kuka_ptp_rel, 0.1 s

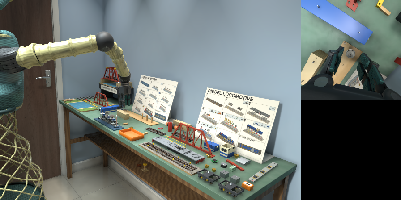R joints 113 47 39 90 109 58 120, 798 -403 63, 0 0 -100, 100 1 0, 50. Torso joints 674. Base. Camera -560 -1681 529, 78 59 -22, 61 -79 3

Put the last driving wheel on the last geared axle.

PTP_REL {A1 -0.51, A2 -0.12, A3 -0.08, A4 -0.14, A5 -0.18, A6 -0.51, A7 0.08}
GRIP(36.8)
